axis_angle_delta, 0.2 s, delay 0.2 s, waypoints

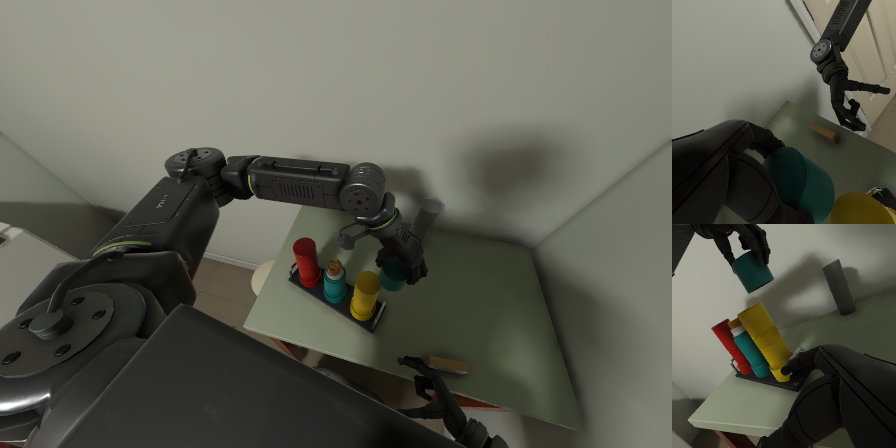R 198 -88 102, -17 92 -34, 98 18 0, 77, tips 13 -6 105, 20 84 105, 5 84 105, -8 34 55, -18 32 50. L 365 -3 251, 1 0 -100, 10 99 0, 53, tips 12 -4 104, 20 -70 105, 5 -70 105, -8 -35 47, -18 -35 42. Base. Head 23 52. Camera 122 29 676, 57 24 -78, 39 -92 0

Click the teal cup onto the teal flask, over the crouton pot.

right position: 0.0 0.0 0.0; rotation: -0.66 0.55 -0.52 0.3; thumb: 0.1 0.0 0.0; index: 0.0 0.0 0.0; middle: 0.0 0.0 0.0; ring: 0.0 0.1 -0.1; little: 0.0 0.0 0.0
left position: -0.6 11.7 1.0; rotation: 0.17 0.16 0.97 2.6; gripper: 3.9; thumb: 0.2 -1.8 -0.1; index: -0.1 0.9 -0.1; middle: 0.0 0.9 -0.2; ring: 0.0 0.0 0.0; little: 0.1 0.1 0.1
base: 0.0 0.0 0.0
